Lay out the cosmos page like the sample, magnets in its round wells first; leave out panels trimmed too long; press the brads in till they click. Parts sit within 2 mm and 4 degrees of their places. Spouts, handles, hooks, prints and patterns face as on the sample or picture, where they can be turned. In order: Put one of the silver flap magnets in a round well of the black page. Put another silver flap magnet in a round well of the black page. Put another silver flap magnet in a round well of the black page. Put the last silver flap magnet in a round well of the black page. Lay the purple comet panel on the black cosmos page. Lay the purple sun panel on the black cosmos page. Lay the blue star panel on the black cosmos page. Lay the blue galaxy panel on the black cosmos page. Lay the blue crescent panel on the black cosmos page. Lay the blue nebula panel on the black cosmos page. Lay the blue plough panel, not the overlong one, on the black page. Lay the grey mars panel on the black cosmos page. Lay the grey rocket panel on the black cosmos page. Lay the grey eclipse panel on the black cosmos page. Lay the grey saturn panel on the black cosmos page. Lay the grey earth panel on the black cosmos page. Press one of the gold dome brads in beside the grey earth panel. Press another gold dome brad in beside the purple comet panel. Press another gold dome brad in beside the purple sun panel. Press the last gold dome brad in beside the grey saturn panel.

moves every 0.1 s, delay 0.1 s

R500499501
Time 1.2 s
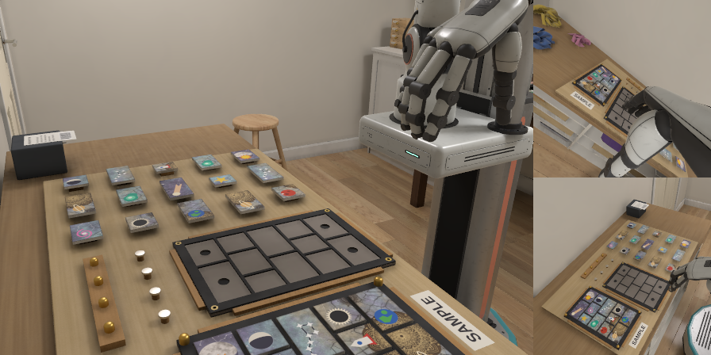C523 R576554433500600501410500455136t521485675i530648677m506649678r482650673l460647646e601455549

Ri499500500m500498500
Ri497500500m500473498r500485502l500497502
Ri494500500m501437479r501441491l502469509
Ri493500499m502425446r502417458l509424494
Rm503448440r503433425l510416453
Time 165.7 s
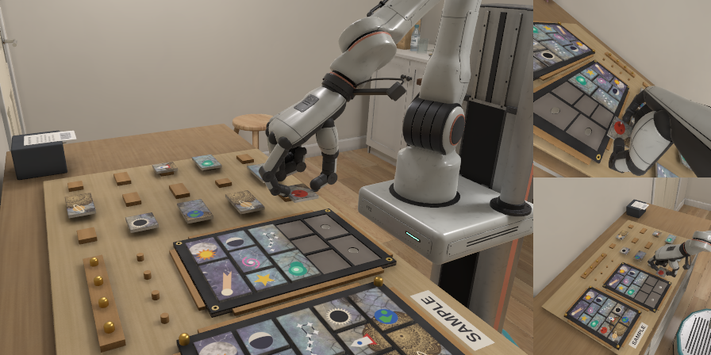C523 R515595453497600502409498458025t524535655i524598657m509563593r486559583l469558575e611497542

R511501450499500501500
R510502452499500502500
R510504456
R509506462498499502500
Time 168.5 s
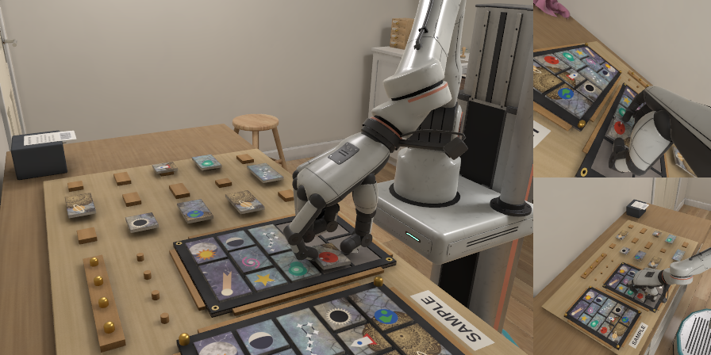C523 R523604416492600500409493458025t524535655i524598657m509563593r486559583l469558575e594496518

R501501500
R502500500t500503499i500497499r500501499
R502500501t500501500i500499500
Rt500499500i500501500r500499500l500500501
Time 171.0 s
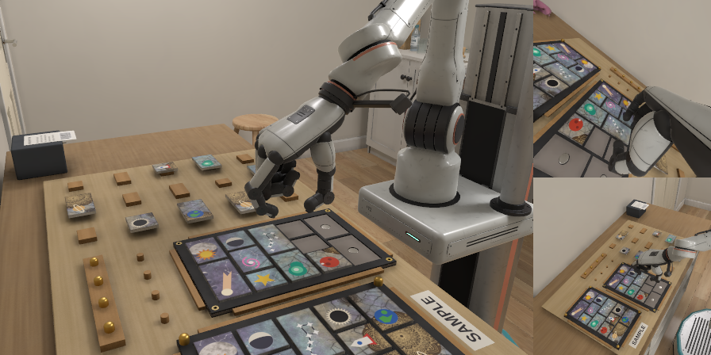C523 R507594435494600499409494459029t523531656i523602657m509562605r486557594l470555584e599495530

R464499542
R465499542501501500500
R465500542
R464499541501501500500
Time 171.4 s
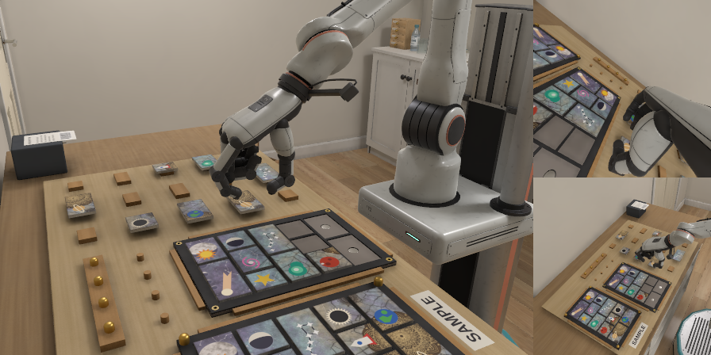C523 R492594453496600499409496459029t523531656i523601657m509562605r486557594l470555584e600495530

R465499542
R465499542501501500500
R464500543
R465500541501500500500
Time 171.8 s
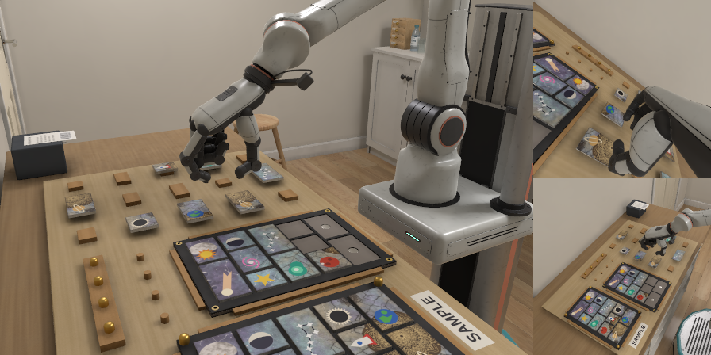C523 R477593471497600499409497460029t523531656i523602657m509562605r486557594l470555584e596495528

R465500541
R465500542501501500500
R465500542
R466500541500501500500
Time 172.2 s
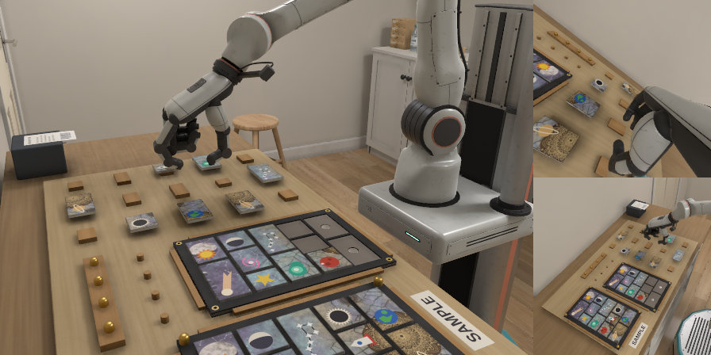C523 R461594488498600499408498460029t523531656i523602657m509562605r486557594l470555584e586496526

R468500538500500499500
R472501534
R478503527501501500500
R483504522
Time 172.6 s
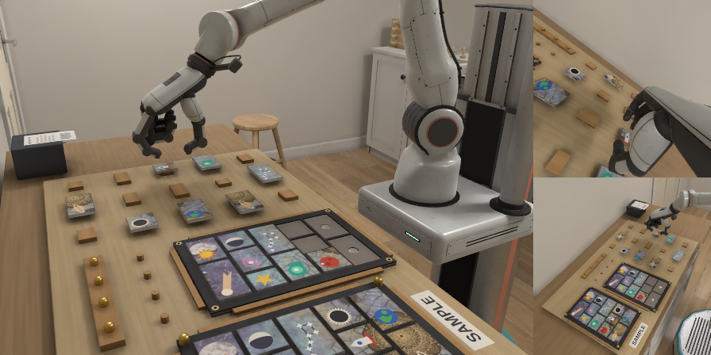C523 R447594505500600499408500460029t523531656i523602657m509562605r486557594l470555584e573499528

R489506514
R494507508
R498506503
R500503501
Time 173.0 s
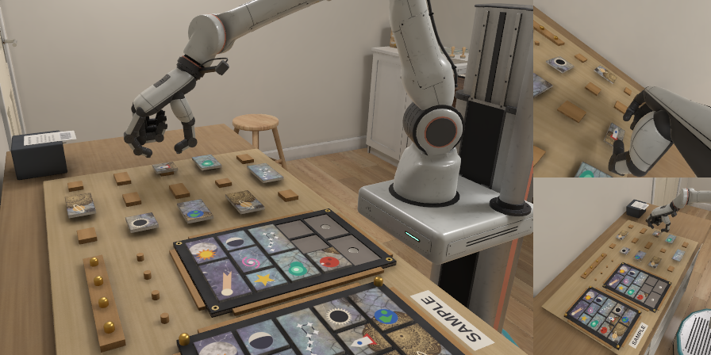C523 R441597512500600499408500461029t523531656i523602657m509562605r486557594l470555584e567500529

hold
hold
hold
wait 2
R502499499
